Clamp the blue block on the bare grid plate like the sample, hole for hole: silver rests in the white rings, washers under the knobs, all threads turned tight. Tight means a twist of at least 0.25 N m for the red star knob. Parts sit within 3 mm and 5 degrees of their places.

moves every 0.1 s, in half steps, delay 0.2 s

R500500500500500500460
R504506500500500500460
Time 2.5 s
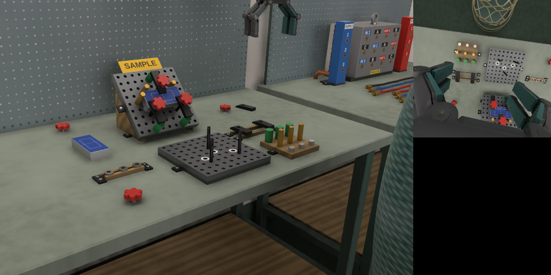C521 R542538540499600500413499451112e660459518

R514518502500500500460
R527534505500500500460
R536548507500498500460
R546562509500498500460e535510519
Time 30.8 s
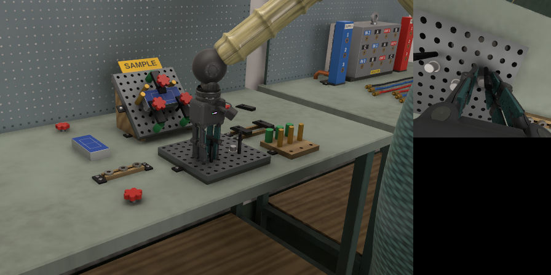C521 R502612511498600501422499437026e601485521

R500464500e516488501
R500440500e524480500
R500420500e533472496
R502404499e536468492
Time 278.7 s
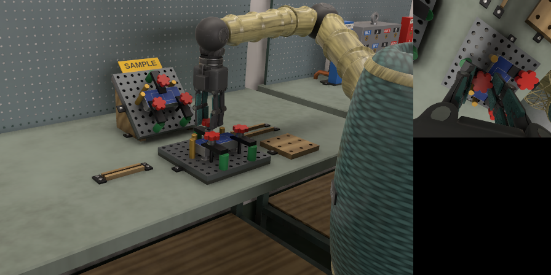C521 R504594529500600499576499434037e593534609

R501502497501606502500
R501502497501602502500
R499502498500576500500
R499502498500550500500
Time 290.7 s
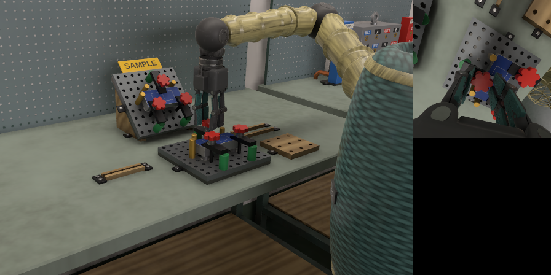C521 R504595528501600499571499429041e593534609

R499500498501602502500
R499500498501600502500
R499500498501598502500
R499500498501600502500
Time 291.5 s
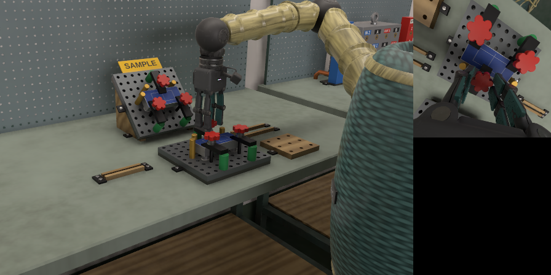C521 R504595529500600499432499426041e595529608

R501500497500558500500
R501500497500520500500
R501500497500504500500
hold
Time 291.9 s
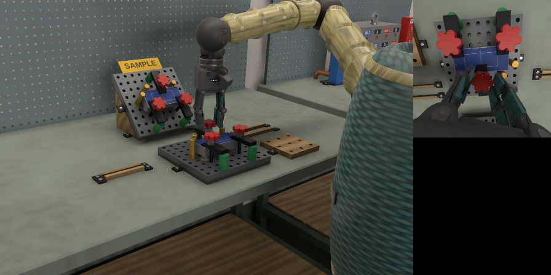C521 R504595529500600499404500471041e595527607

hold
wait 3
R501500497500456500512
R501500497500414500500
R499498498502400499500e494514505
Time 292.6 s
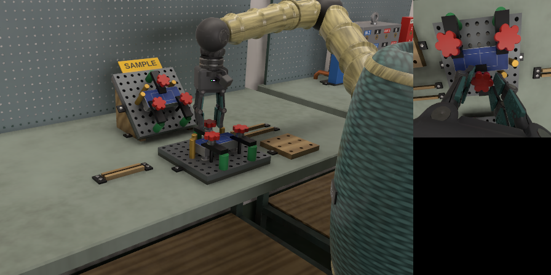C521 R504595529500600499404499472041e595527607

R499500498502400499500
R499500498500398500500
R500498500500400500500e496514502
R500498500500400500500
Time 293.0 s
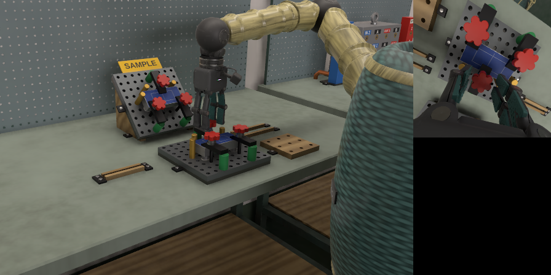C521 R504594528500600500436500423053e594529608

R500500500500400500500
R499500498500402500500e497512504
R501500497502400499500
R501500497502398499500
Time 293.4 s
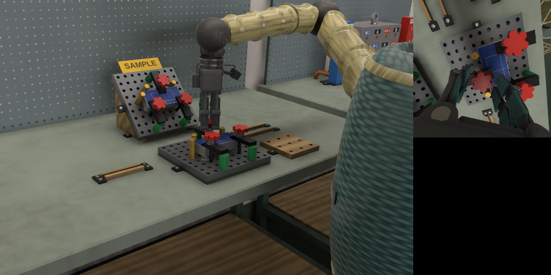C521 R504595529500600499517499401053e594532609

R499498498500400500500e497514504
R500500500500400500500
R500500500500402500500
R502500499500400500500
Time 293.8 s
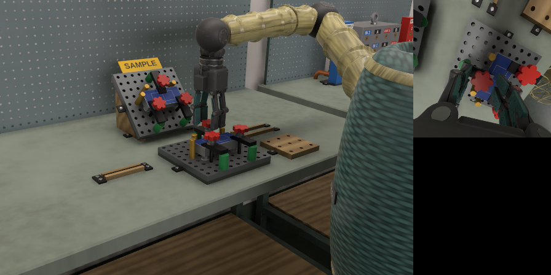C521 R504595528500600500574500433053e593534609

R501498497500400500500e496512502
R500498500500400500500
R500500500500400500500
R500500500500400500500
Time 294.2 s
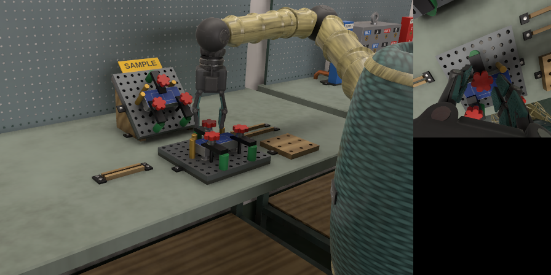C521 R504594528500600499599500512053e593536610

R501500497500400500500
R499500498500400500500e496510502
R500500500500406500460
R500500500500442500460
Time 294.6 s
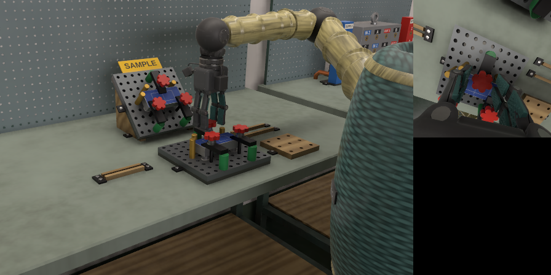C521 R504595528500600499564501577053e593538610

R501500497502486499460
R501500497502540499490
R501500497500580500490
R501500497500598500490e500500500
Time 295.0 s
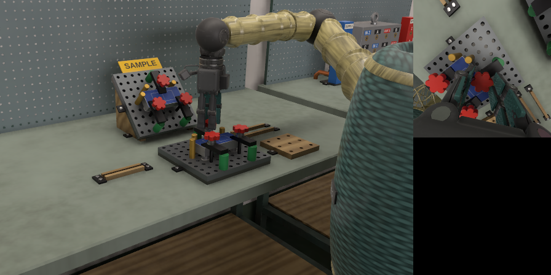C521 R504595529500600499526501597041e593539611

R501500497500602500500
R501500497500604500500
R501500497500600500500
R501500497500600500500
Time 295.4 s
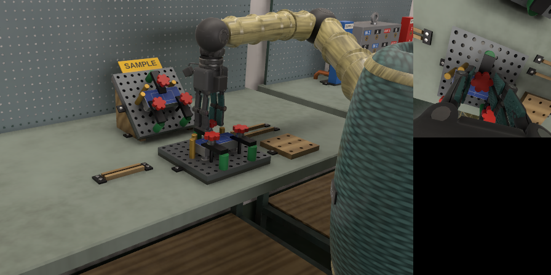C521 R504595529500600499574500567041e593538610

R501500497500602500500
R498500496500602500500e499494498
R498500496500600500500
R498500496500600500500
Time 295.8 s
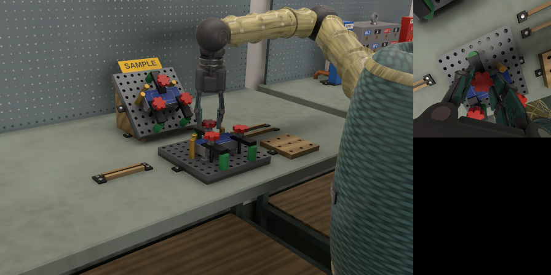C521 R504595529500600499599500488041e594535610

R499500498500602500500
R499500498500602500500e502492499
R499500498500602500500
R499500498500600500500
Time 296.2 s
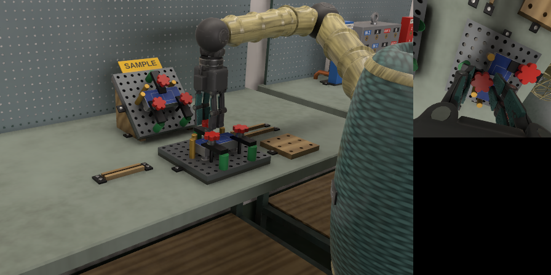C521 R504595529500600499571499430041e594534609

R499500498500600500500e503490496
R499500498500600500500
R499500498500600500500e501490497
R499500498500600500500
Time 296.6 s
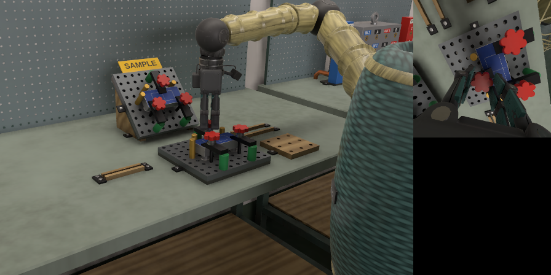C521 R504595529500600499493499400041e594531609

R499500498500600500500
R499500498500602500500e502488495
R499500498500594500500
R499500498500558500500
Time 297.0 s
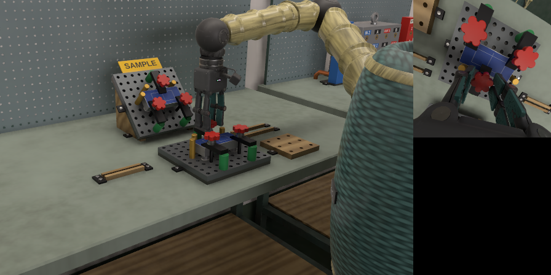C521 R504595529500600499426499433041e595528608

hold
hold
R499500498500500500500
hold
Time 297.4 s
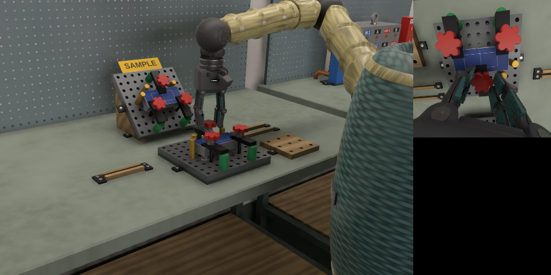C521 R504595529500600499404500472041e595527607

R499500498500494500512
R499500498500458500500e496508502
R499500498502420499500
R500500500502402499500e494516505
R500498500500400500500
